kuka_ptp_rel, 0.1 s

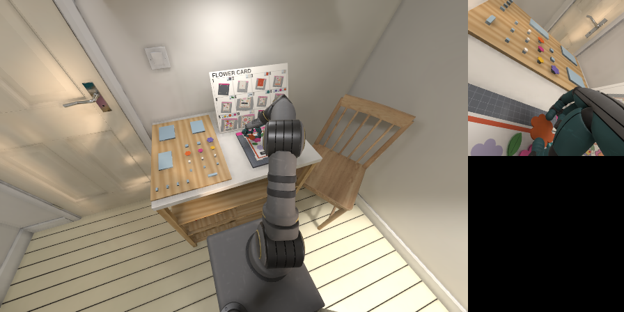R joints 15 37 -17 78 50 74 -108, 526 -121 45, 0 0 -100, 49 87 0, 18, tips 13 16 90, 14 57 91, 6 37 57. Torso joints 431. Base. Head -18 50. Camera 13 135 579, 61 -20 -77, -31 -95 0

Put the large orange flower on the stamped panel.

PTP_REL {A1 2.27, A2 1.75, A3 -0.29, A4 -1.66, A5 0.10, A6 1.34, A7 -1.80}
GRIP(15.9)
